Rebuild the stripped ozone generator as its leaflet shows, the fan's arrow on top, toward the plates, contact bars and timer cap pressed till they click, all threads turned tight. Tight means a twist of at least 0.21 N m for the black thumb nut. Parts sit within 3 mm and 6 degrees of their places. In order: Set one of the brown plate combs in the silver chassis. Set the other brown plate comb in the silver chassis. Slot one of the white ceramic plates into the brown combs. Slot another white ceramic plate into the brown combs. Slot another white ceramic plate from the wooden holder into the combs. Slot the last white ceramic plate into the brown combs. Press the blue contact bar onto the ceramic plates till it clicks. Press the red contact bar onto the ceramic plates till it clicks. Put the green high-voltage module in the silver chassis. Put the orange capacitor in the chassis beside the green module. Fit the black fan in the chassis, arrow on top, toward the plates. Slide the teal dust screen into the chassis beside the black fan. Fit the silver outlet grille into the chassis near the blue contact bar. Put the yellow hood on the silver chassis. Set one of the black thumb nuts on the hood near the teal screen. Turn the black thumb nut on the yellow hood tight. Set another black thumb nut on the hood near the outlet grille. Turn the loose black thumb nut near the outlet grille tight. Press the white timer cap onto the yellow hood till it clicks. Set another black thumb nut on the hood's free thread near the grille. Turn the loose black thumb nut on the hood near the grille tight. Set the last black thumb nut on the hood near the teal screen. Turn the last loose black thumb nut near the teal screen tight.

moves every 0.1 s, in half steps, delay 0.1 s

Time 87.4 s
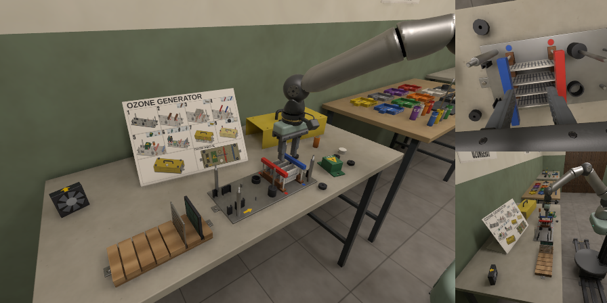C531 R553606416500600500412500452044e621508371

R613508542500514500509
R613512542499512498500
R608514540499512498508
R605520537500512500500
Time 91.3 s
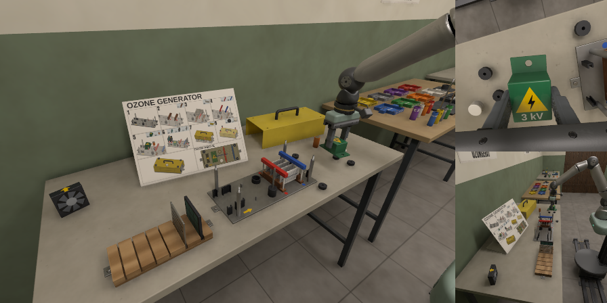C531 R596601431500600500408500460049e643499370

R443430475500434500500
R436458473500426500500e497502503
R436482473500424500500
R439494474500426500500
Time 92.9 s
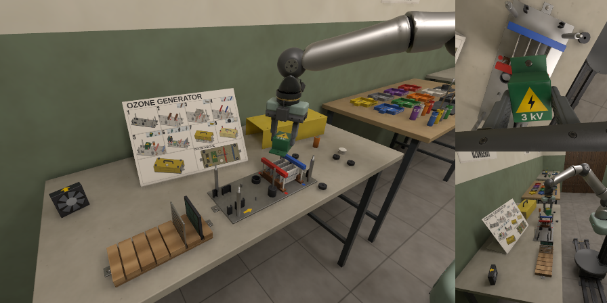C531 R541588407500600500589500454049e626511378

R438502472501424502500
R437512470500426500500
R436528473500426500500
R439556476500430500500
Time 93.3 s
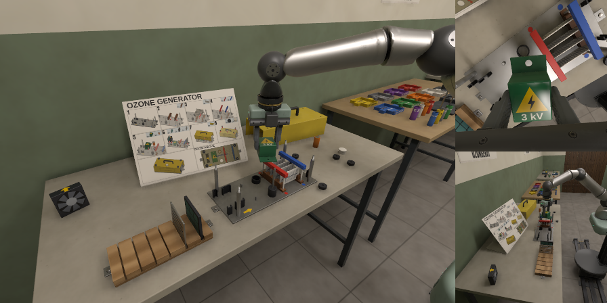C531 R527590401500600500599500511049e616520381

R448582475500438500500
R463598483500456500500
R480598492501474502500
R492576496501488502500
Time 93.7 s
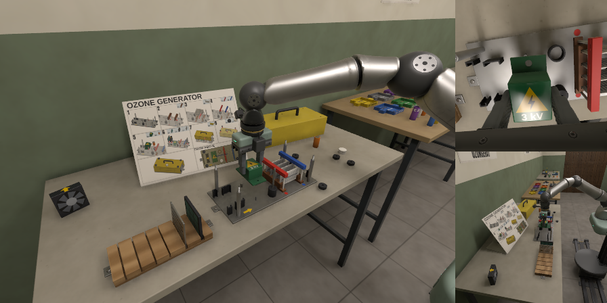C531 R517609397500600500587500549049e605532383

R497546499
R500518500
R500504500
hold
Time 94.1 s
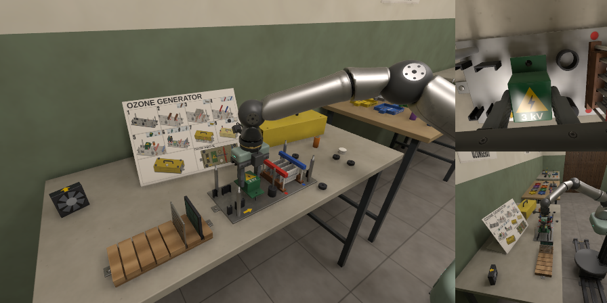C531 R516618397500600500585500552049e603537385

hold
R502504499
R502508499499498498500
R500510500
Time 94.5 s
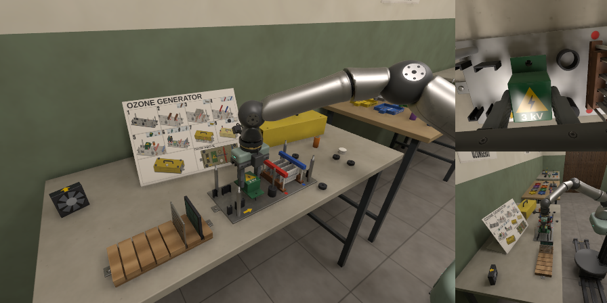C531 R516619397500600500585500552049e603537385

R500508500
R500508500
R500508500e503510508
R500512500e503510508
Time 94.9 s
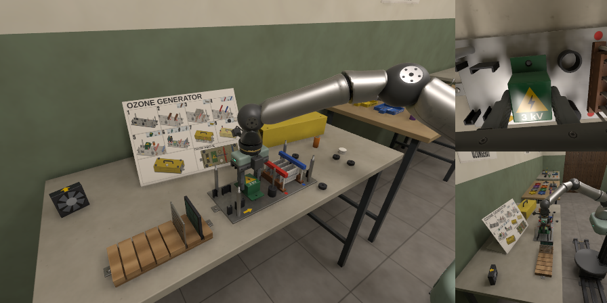C531 R516621397501600500585499553049e603538385

R500514500
R500512500
R500510500
hold
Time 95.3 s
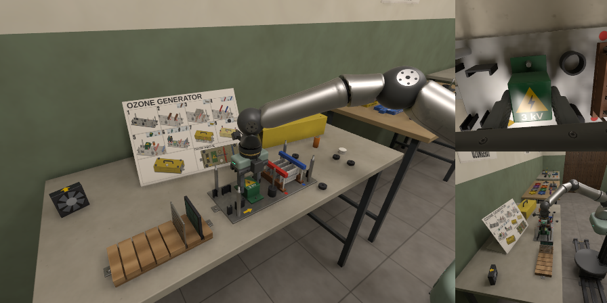C531 R516624397500600500585500553049e603540386

hold
R500502500498500501511
hold
hold
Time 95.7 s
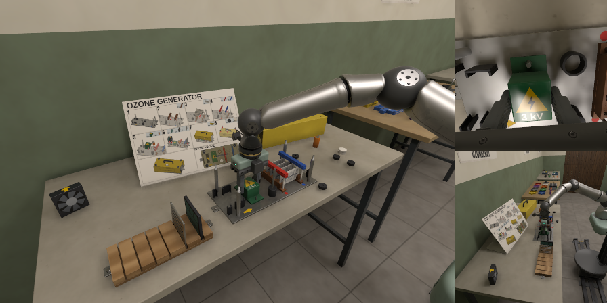C531 R516624397500600500585501553061e603541387

hold
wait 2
R502484499
R502464499
R503440501
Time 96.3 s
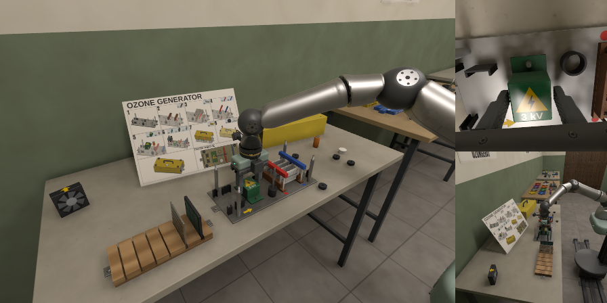C531 R516623397500600499585500553060e603540387

R507426508500504500500
R526414527500516500500
R550416549500528500497
R571438567500538500500
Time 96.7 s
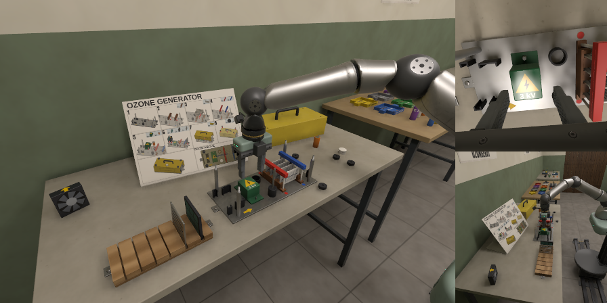C531 R519608399500600500588500548060e607532385

R581462578499544498500
R585482585499546498500e564476521
R587494585500548500496e564482521
R589500584500548500500e561484518
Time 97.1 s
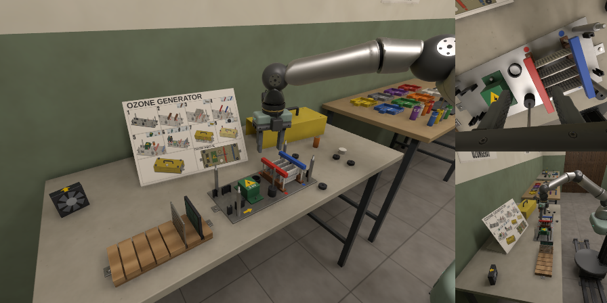C531 R536598416500600500598500518057e621524388

R590500586500548500500
R588500587500548500500
R588500587499548498497
R587500585499548498500
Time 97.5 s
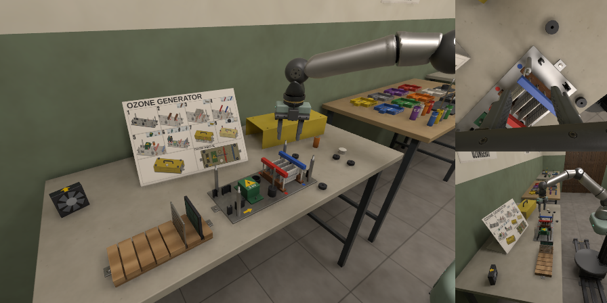C531 R556598435499600500598501480053e634521392

R588500587500548500500
R590500586500548500500
R590504586502548499497
R587512583502548499500e532522525
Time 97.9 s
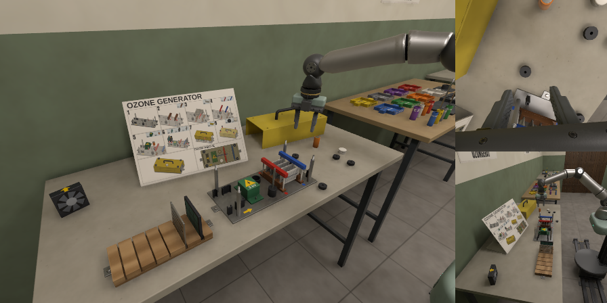C531 R576598454499600499584500446050e642521395

R584522582500546500500
R573544573500540500500
R557560557500532500500
R534556533500518500500
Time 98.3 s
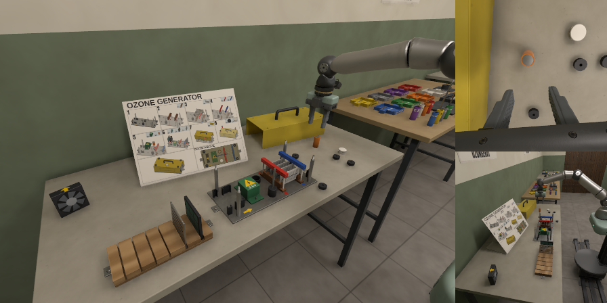C531 R594603472499600500560500420047e648528401

R515542514502506499500
R503522503502502499500
R500508500
hold
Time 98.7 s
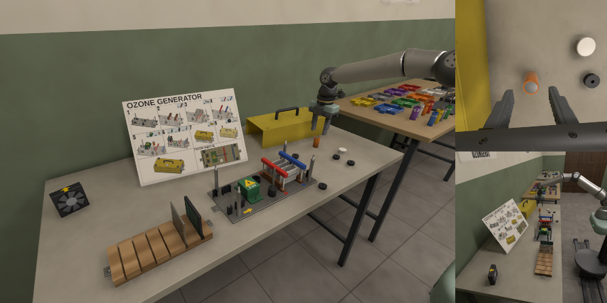C531 R599612476499600500553500415047e650533404

hold
R498514501
R498530501499500498500
R499538498
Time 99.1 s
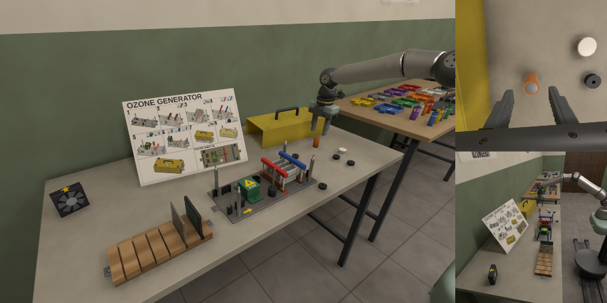C531 R599614476499600500553500415047e649533404

R499540498
R500536500
R498530501
R500518500
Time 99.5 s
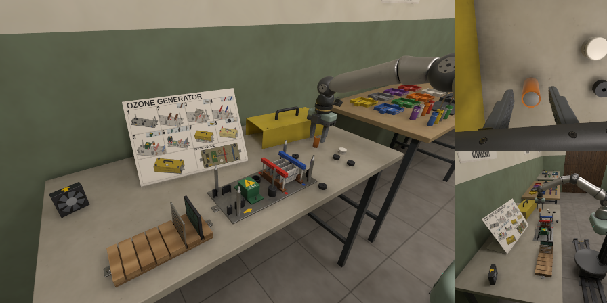C531 R599622476500600500553500415047e649536406

R500506500
hold
R500498500500500500460
R500500500500500500460
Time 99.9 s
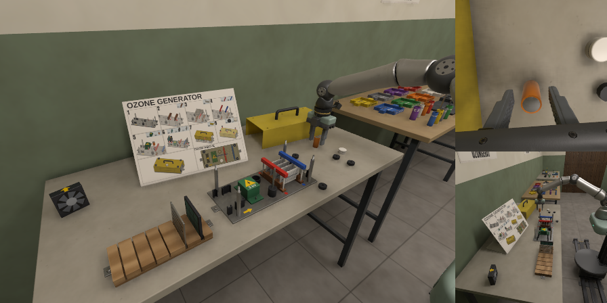C531 R599625476500600500553500415047e648537406

R500500500500500500460
R500500500500500500490
R500500500500500500490
R500500500500500500490
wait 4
R500482500
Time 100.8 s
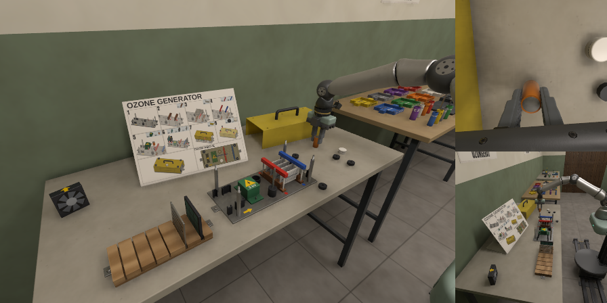C531 R599624476500600500553500415024e648537406

R499460498
R497428499
R494404496
R482388483
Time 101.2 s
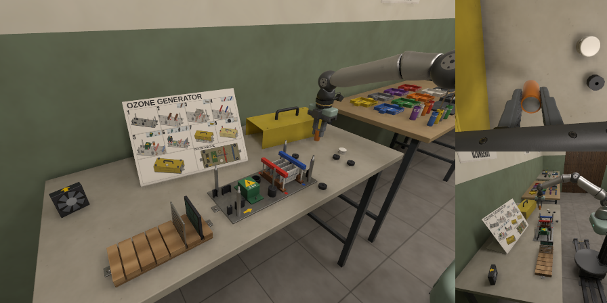C531 R598613476500600500553500415024e648534404

R466390469
R445406455
R429430439e475466470
R417456427e472472472
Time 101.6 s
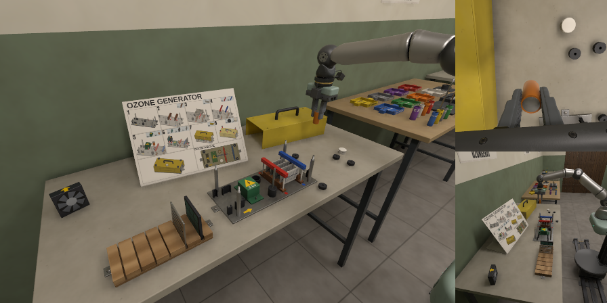C531 R589591468500600500553500415024e645524398

R411478422
R406492420
R406498420
R406500420
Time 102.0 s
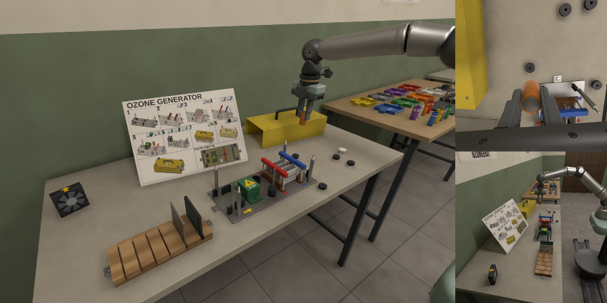C531 R569586450500600500553500415024e637519391

R406500420
R406500420
R408504419
R408516421
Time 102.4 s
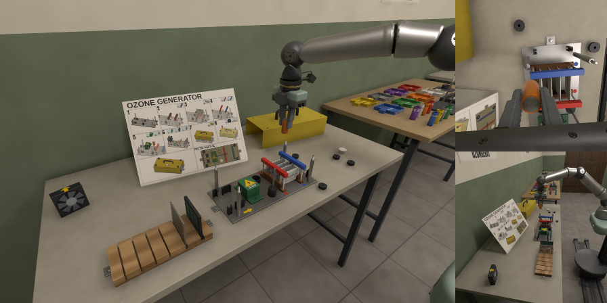C531 R548586432500600500553500415024e626518386

R412532426
R421558434e449532492
R435580444
R456594462
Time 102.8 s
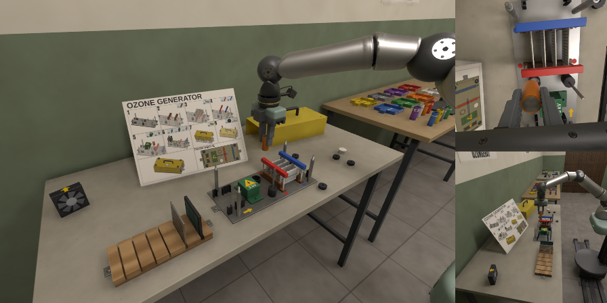C531 R529596417500600500553500415024e613523382

R473598477
R488578489
R497548497
R502520499
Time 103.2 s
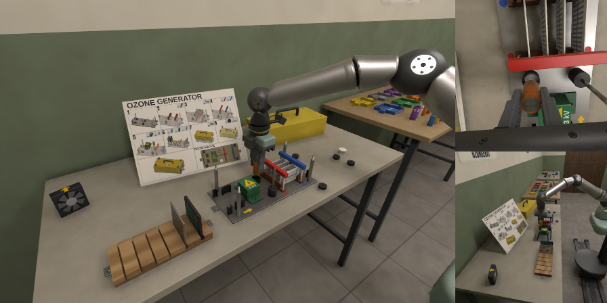C531 R524614412500600500553500415024e606531383

R501506502
hold
hold
R500504500
R500510500
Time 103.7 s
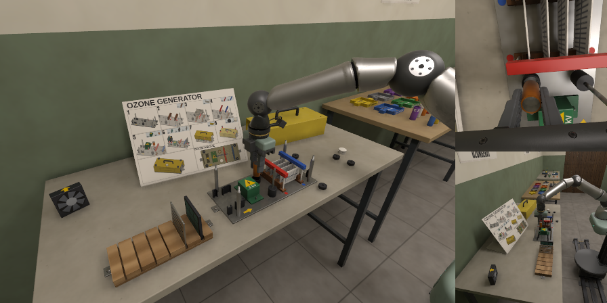C531 R524616412500600500553500415024e606532383

R500512500
R500508500
R500508500
R500512500
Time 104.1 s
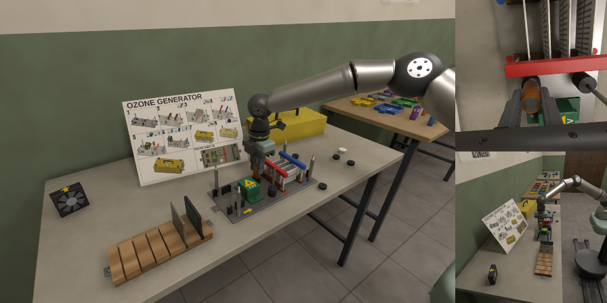C531 R524618412500600500553500415024e606532384

R500516500
R500518500
R500516500
R500512500
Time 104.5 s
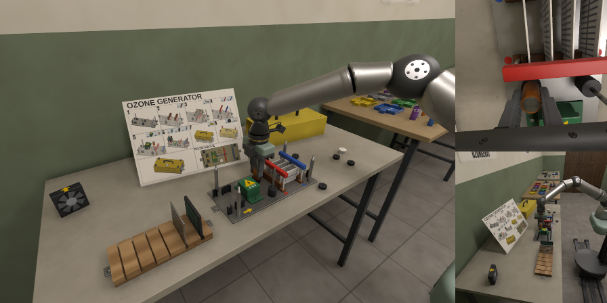C531 R524622412500600500553500415024e605534384

hold
hold
R502502499500500500512
hold
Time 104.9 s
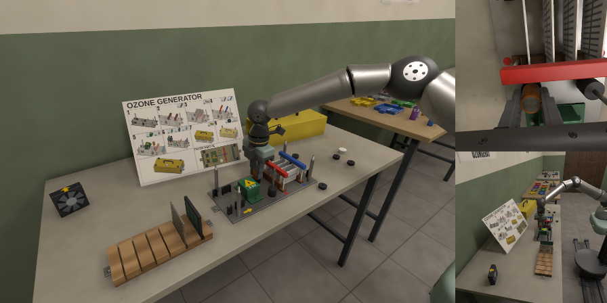C531 R524623412500600500553500415024e605534384

hold
hold
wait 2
R498484501
R498466501500502500509
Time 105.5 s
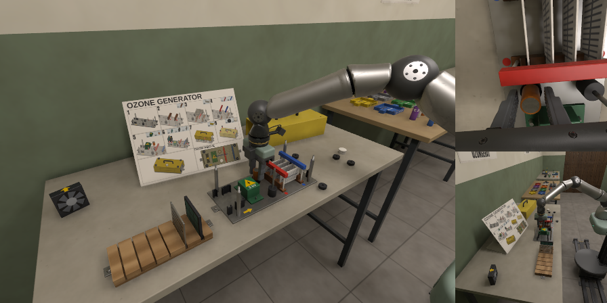C531 R524623412500600500553500415036e605534384

R499450498500510500500
R500440500500520500521
R500434500500536500500
R500436500500548500520
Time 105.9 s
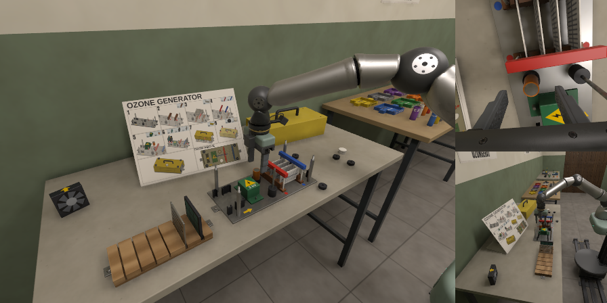C531 R524611412500600500543500410065e606530382

R500436500500552500500
R500438500500552500509e504482486
R502452499500542500500
R501468502500528500500
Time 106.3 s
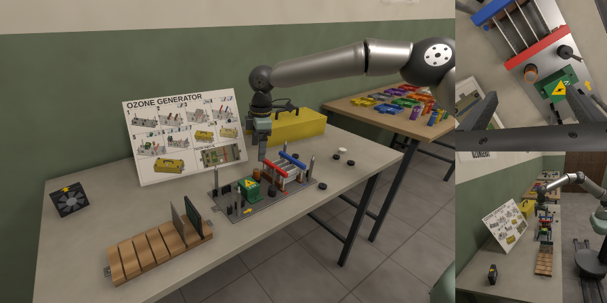C531 R524597412500600500505500400094e607525378

R500484500499514498500
hold
R499500498500500500500
hold
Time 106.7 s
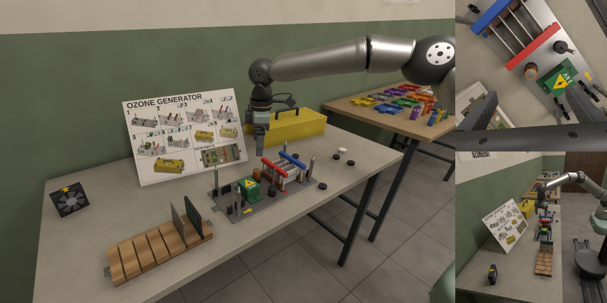C531 R524594412500600500495500400094e607524377

R500500500 B500501500
B500504500
B500511500
B500518500
